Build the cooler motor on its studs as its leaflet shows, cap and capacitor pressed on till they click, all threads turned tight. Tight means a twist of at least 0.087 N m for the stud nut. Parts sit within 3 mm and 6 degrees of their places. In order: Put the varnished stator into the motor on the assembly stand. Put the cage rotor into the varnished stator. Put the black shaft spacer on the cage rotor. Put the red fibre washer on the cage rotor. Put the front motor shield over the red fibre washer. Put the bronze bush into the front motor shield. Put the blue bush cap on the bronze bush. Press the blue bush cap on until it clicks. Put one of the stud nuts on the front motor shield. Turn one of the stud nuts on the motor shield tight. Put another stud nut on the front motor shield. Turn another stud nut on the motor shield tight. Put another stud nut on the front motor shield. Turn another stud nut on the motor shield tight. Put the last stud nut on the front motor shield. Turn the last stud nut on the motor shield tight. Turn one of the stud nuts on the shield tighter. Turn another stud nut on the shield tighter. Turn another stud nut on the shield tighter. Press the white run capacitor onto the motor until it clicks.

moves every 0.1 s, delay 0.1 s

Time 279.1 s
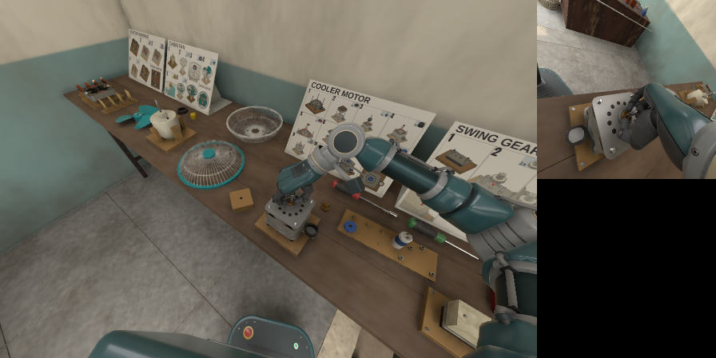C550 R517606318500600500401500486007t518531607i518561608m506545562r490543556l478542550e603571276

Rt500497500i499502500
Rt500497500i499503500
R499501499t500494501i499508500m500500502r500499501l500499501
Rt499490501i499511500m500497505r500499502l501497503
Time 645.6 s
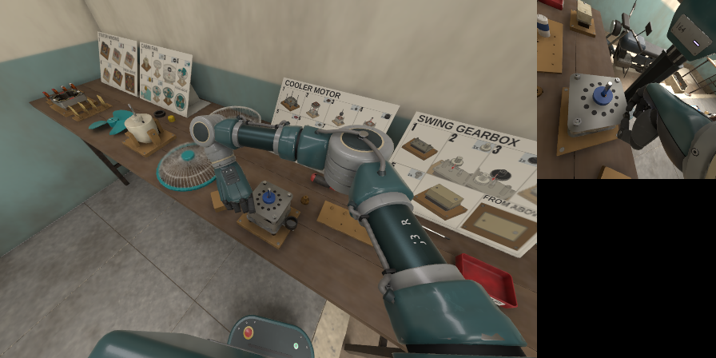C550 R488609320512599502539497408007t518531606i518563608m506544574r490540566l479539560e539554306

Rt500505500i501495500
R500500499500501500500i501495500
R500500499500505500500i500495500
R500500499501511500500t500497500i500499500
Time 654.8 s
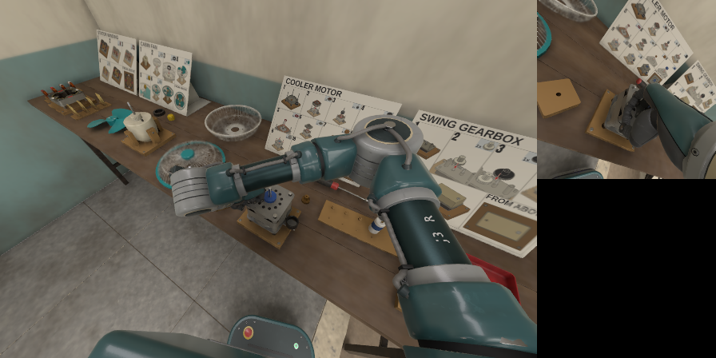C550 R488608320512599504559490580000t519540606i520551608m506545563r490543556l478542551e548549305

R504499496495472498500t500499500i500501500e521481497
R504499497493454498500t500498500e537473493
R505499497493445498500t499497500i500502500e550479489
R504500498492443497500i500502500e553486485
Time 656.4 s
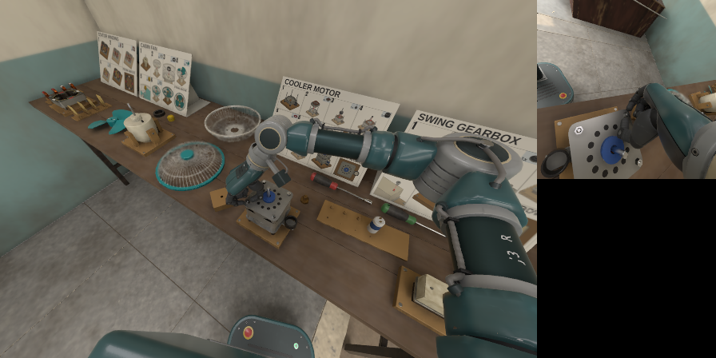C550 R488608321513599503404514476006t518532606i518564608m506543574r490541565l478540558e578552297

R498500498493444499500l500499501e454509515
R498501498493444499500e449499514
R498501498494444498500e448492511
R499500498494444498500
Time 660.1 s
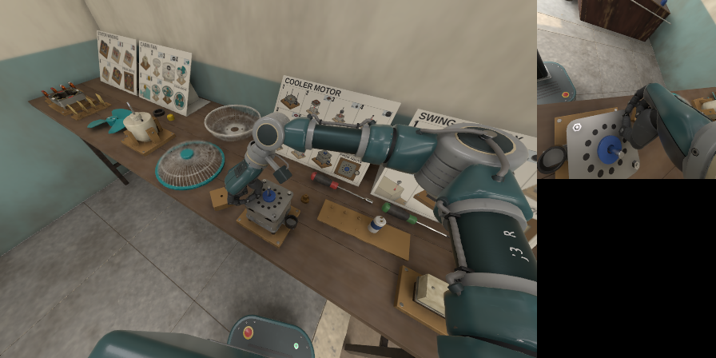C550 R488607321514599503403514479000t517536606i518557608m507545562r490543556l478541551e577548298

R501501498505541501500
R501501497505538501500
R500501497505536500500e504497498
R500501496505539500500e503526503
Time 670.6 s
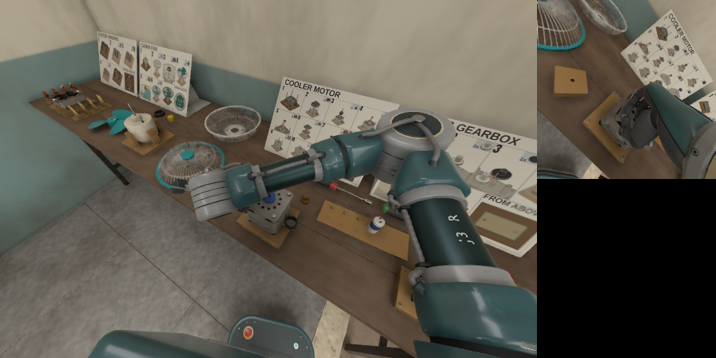C550 R489609320512599502538493592000t518536605i519556608m507545563r490543555l478542550e553546305

hold
R499501499500502500500
hold
Rt501508497i502488493
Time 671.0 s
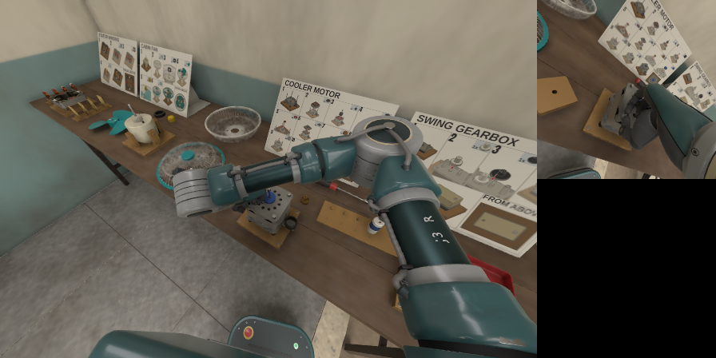C550 R489609320513599502559490580000t518536605i519556608m507545563r490543555l478542550e548550306

R499501499500496500500t501503499i501496498
R499501499499489499500t500499500i500501500
R499502499496471499500t500498500e521481497
R499502499494452499500t500497501i499502500
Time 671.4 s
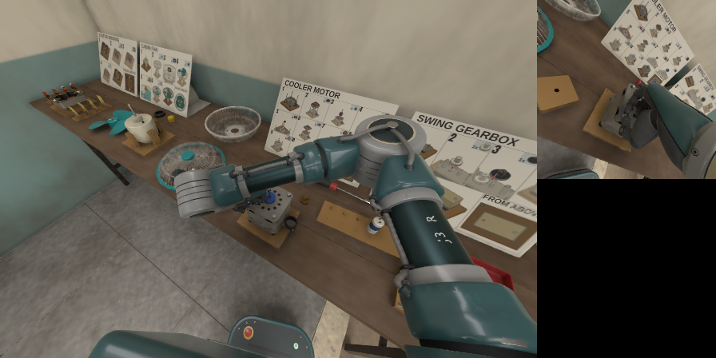C550 R489609320513599502553491584000t518536605i519557609m507545563r490543555l478542550e549549306

R500500499493442499500t500497500i499502500e551478488
R499500499492441499500t500496500i499504500
R498501499493442499500t500499500e552490482
R498501500493445500500t500501500i500503501
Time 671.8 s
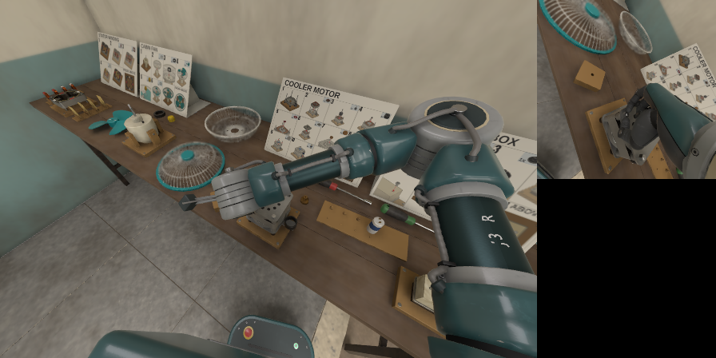C550 R489609321514599502480501598005t518532605i518560608m507545563r490543555l478542550e567540301

R498500500494451500500
R498500501495457500500i500502502
R498501500495461500500
R498501500495462500500i500501502
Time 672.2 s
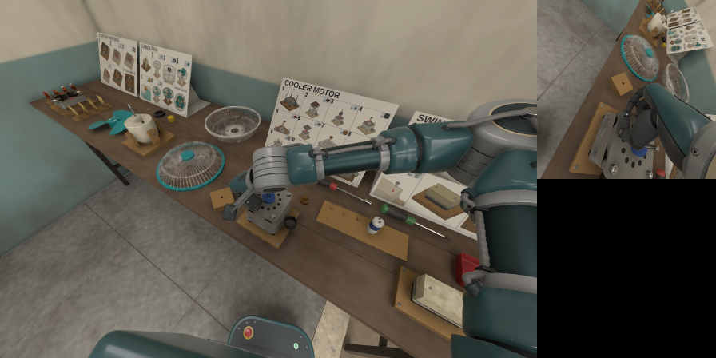C550 R488609321514599503420509559005t518533605i518562608m507545563r490543555l478542550e580538295

R498501500495463500500
R498500500495463500500e500531504
R498501499495459499500
R498501499494452498500e480562510
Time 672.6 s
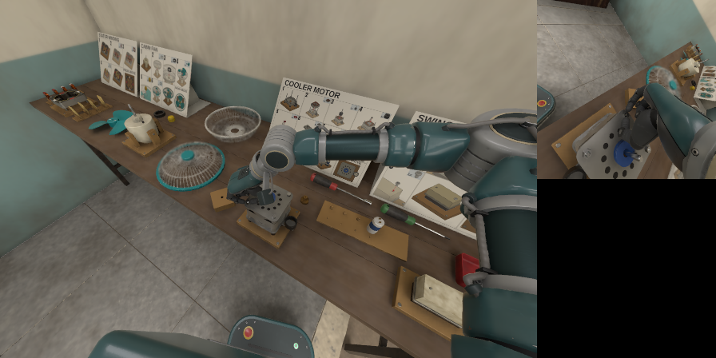C550 R488609321513599504401512509005t518533605i519562609m507545563r490543555l478542550e582543295

R498501498493447498500
R499502498492443498500
R498500498493450498500
R498501497495472499500i500500501
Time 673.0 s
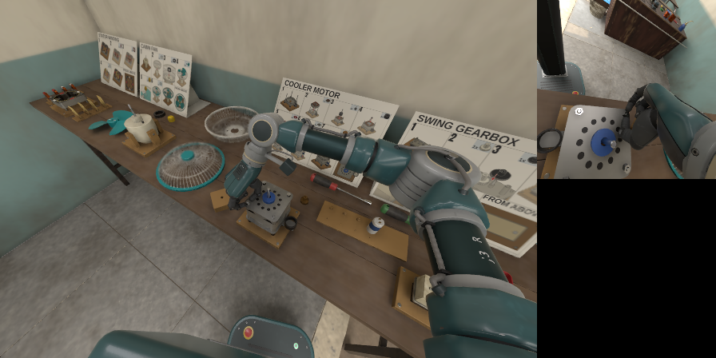C550 R488609321512599504423512438005t518533605i519562609m507545563r490543555l478542550e569560300

R499500498498491499500
Ri499500500
hold
Rt500503501i500494499m499499511r500497511l501497509
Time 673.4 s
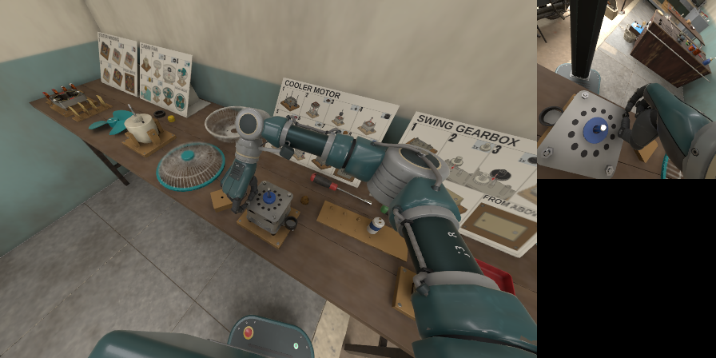C550 R487609321512599503441510420005t518533605i518562609m507545563r490543555l478542550e563561302

Rt500504501
Ri501494499
Rt500500499i501497498
R500500499t501509494i502488492m500500499r500500498l500501499
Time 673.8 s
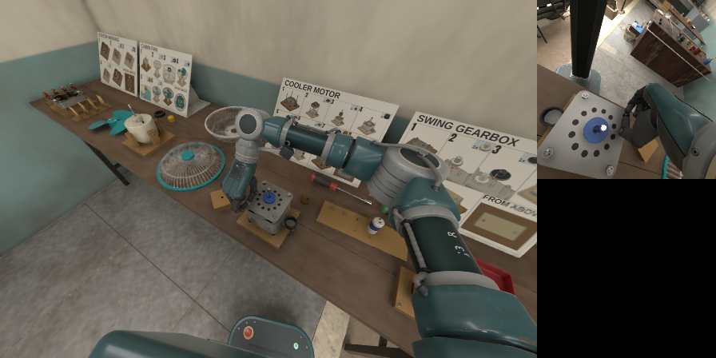C550 R487609321512599503441510420000t518536606i518558609m506543573r490540566l479539559e563561302

Rt502518488i504481486m500500497r500500497l501500497
Rt504522485i506477482r500500497l501500497
Rt503522486m500500497r500500497l501500497
Rt503523485i506476481m500500497r500500497
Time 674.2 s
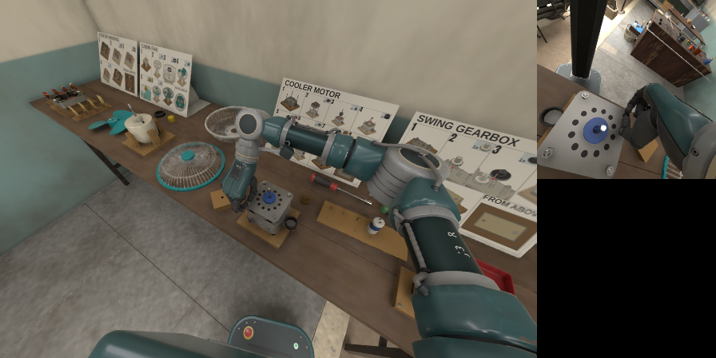C550 R488609321512599503441510420000t518536605i518557608m506544571r490540563l479539557e563561302

Rm500500497r500500497l500500498
Rm500500497r500500497l500500498
R500501499501505500500
R500501499503519500500m500500497r500501497l500501498e518498495
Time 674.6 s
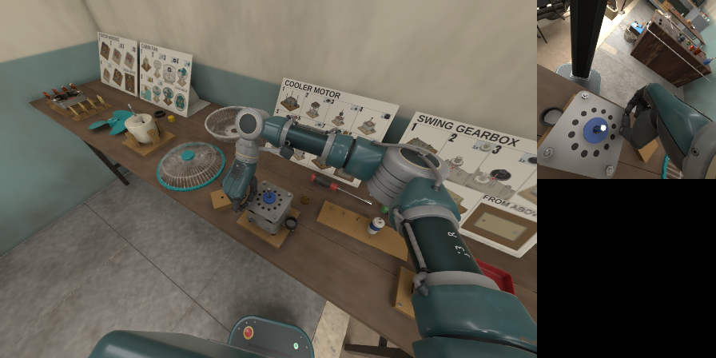C550 R488609321512599503441510420000t518537606i518557609m506544568r490540560l479539554e563561302

R500501499504530501500
R500501499504535501500m500500497
R500501499503530501500m500501498r500501499l500501499
R500501499502517501500e513497495
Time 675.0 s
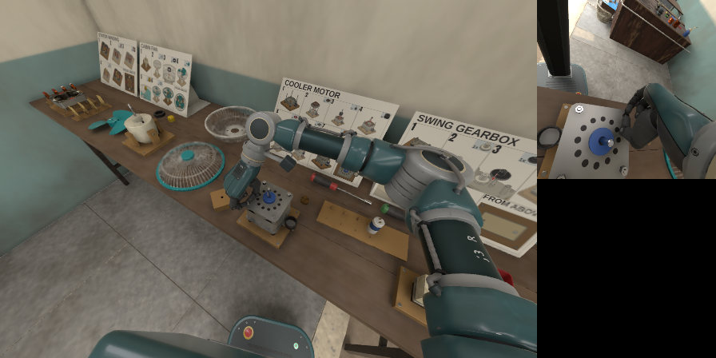C550 R487609321513599503416512447000t517537606i518557609m506544564r490541557l479540552e572560300

R499501499501506500500
Rr499501499l500501499
hold
hold
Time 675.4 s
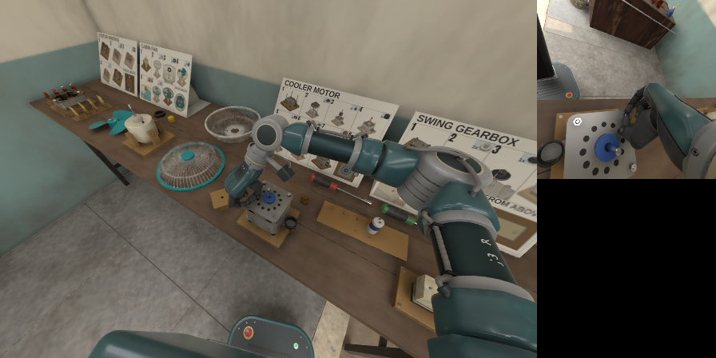C550 R487609321512599503409513461000t517537606i518557609m506545563r490542557l478541551e575560298

R500501499502515500500
R500501499504529500500
R500501499505535500500
R500501499504533501500
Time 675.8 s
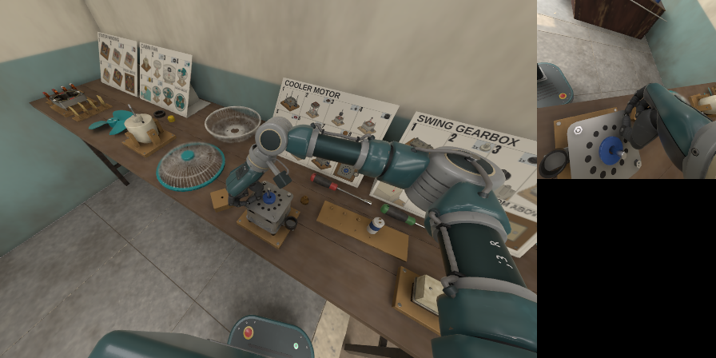C550 R488609321513599503403513480000t517537606i518557609m506545563r490542556l478542551e579558297

R500501499502522501500e508491496
hold
hold
hold
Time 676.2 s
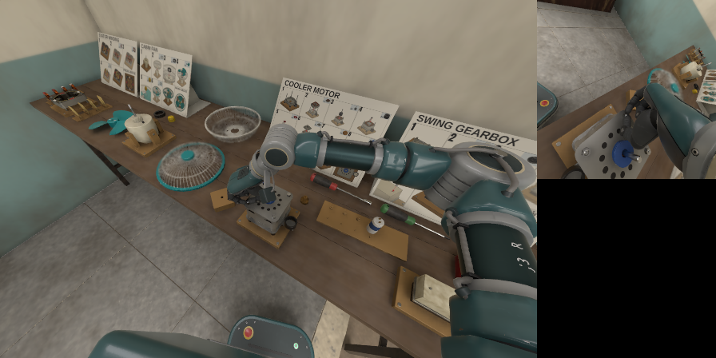C550 R488609321513599503401512512000t516537606i518557609m506545563r490542556l478542551e583555295

R500502499502515500500
R500502498504529500500
R501502498505535500500
R501502498504534500500
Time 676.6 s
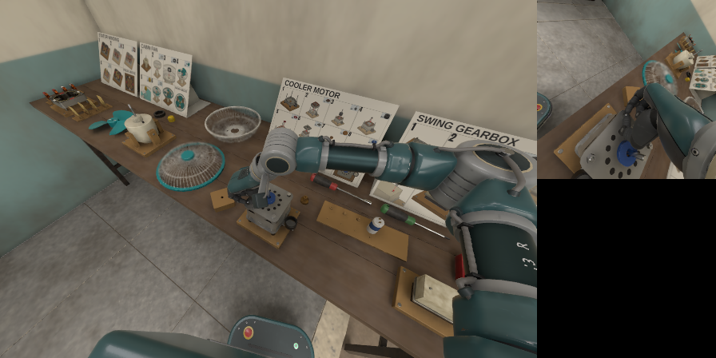C550 R488609321513599503406511532000t516537606i518557609m506545563r490542556l478542551e584553294

R500502498503522500500
hold
R500502499500502500500
hold
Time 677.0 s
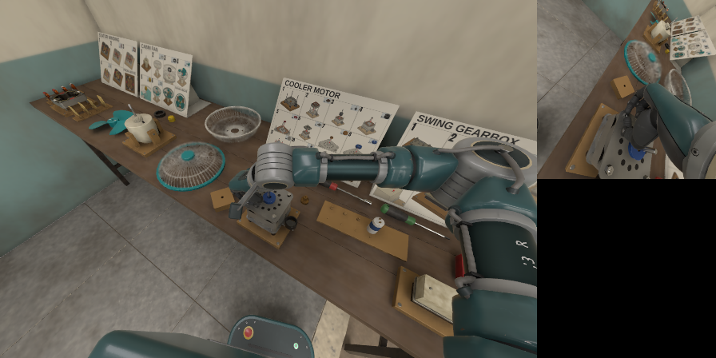C550 R488609321513599504420508560000t514537606i518558609m506545563r490542556l478542551e583552295

Rt508523484i506475479
R500502499500503499500
R501502498502515499500
R501502497503527500500
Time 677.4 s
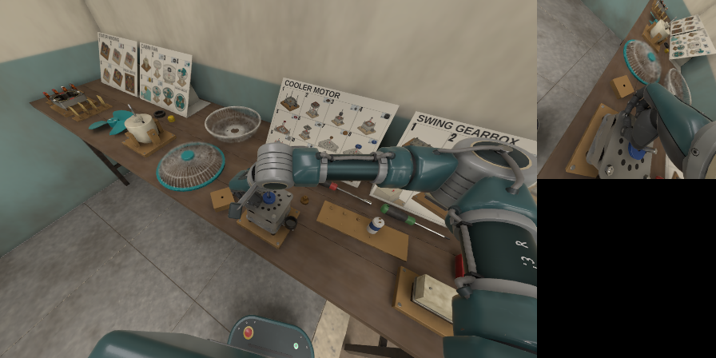C550 R488609321513599503421508560000t515537606i518557609m506545563r490542556l478542551e583552295

R500502497504534500500
R500502496504533500500
R499502496503522500500
Ri506477481
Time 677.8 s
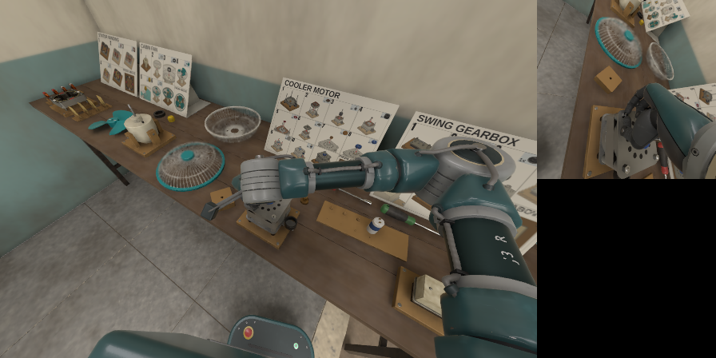C550 R489609321513599503454503589000t515537606i518557609m506545563r490542556l478542551e577554298

hold
hold
hold
hold
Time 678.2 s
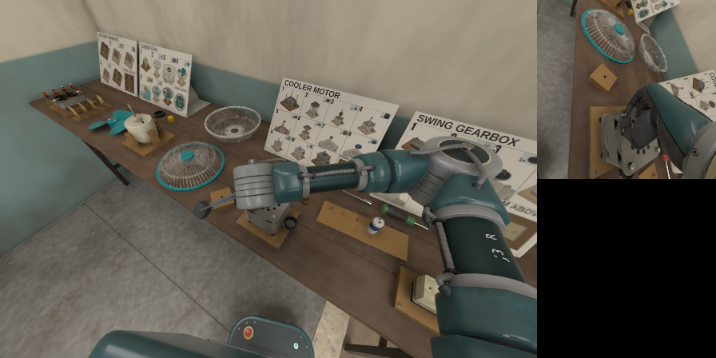C550 R489609321513599503461502592000t515537606i518557609m506545563r490542556l478542551e575555299

hold
Rt507521486i505479484r500501500
Rt503510495i502489494
R498502497t500499500i500499500r500499500
Ri500501500r500499500
Rt500498500i500502500
R499502498t500497500i500502499
Rt500495500i499503499
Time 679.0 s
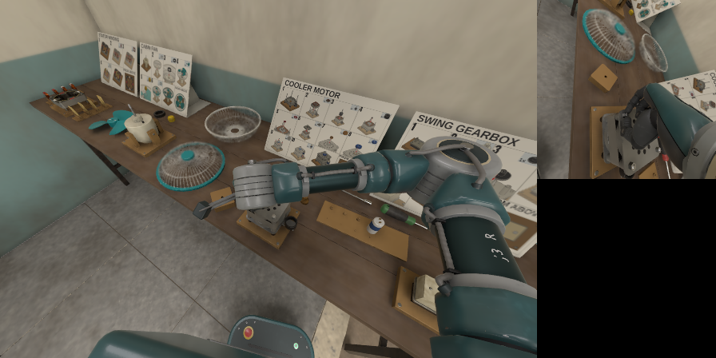C550 R489609321513599503461502592000t515536606i518558609m506545563r490542556l478542551e575555299

Rt501496501i499505500m500499505r500500503l500498504
Rt502498501i499505500m500500506r500499504l500499503
Rm500500506r500499507l501498505
Rt502500500m500500506r500499505
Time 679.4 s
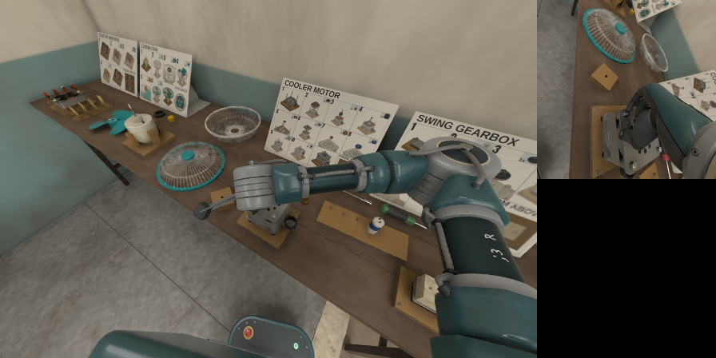C550 R489609321513599503461502592006t516532606i518563608m506544567r490542559l478540553e575555299

Rm500499505r500499505
Rr500500502l500500502
Ri500499500m500500502r500500502
Rl500500502
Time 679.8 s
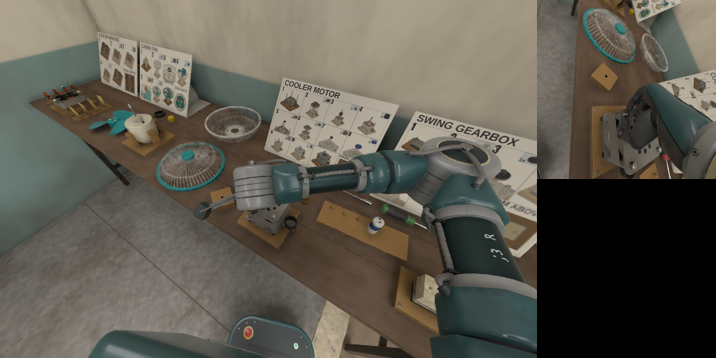C550 R489609321513599503461502592007t517532606i518564608m506543573r490540565l478539557e575555299

hold
Ri500499500l501500502
hold
Ri500499500
hold
R498500499
hold
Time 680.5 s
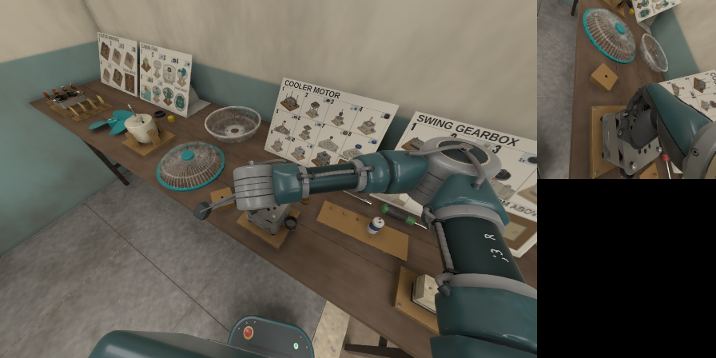C550 R489609321513599503461502592006t518532606i518563607m506543574r490540566l479539560e575555299

hold
hold
hold
hold
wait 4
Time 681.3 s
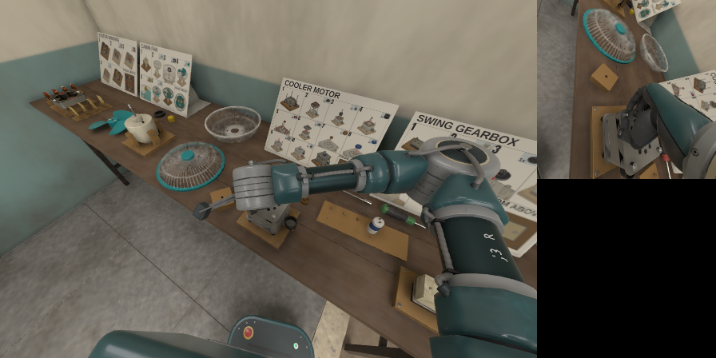C550 R488609321513599503461502592006t518532606i518563607m506543574r490540566l479539560e575555299

hold
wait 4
Rt500504500i501495500
hold
hold
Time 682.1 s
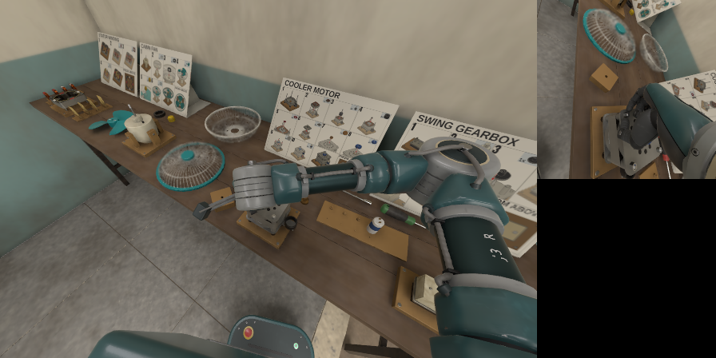C550 R488609321513599503461502592005t518532606i518562608m506543574r490540566l479539560e575555299

Rt500502500i499500500
hold
Ri500501500
Rt501506496i502491496m500500499r500500499l500500499
Rt502515490i504483490m500500497r500500497l500500497
Rt503521484i505478484
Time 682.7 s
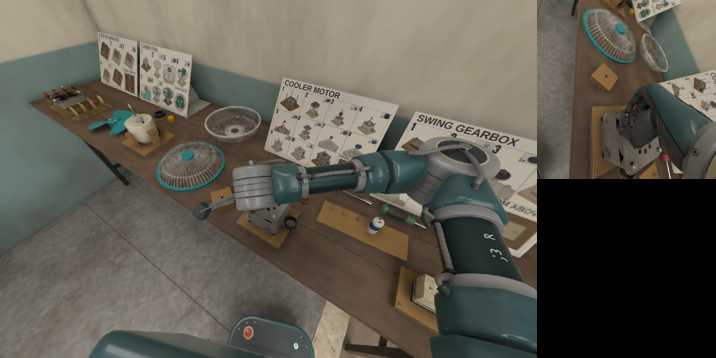C550 R488609321513599503461502592000t518537606i519558607m506543574r490540565l479539559e575555299

R499500498t503521485m500500497r500500497l501500497
Rt503522485i505477484m500500497r500500497l501501498
Rm500500497l501501498
Rm500500497r500500497l500500498
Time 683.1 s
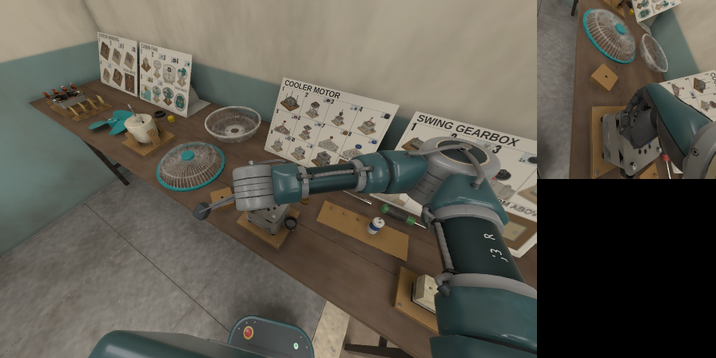C550 R488609320513599503461502592000t518538606i519558608m506544569r490540561l479540556e575555299

Rt503522484i505477483m500500497l500500498
Ri505477482m500500497r500501497l500500498
hold
R499501498500507500500m500500497r500501498l500501498e496500502
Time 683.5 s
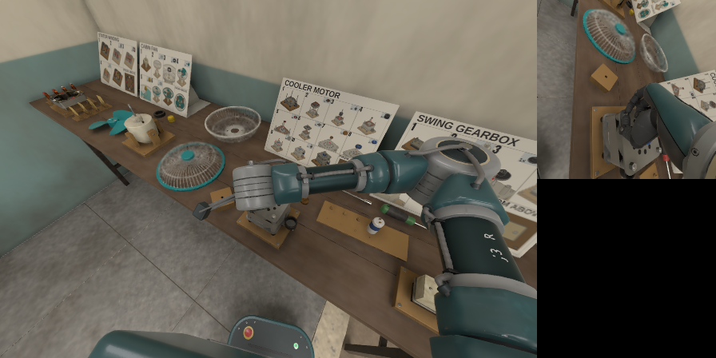C550 R488609320513599503461502592000t518538606i519558608m506544566r490541558l479540553e575555299

R499501498502520500500
R500501498503522500500
R500501498502513500500m500501499r499501499l500501499
hold
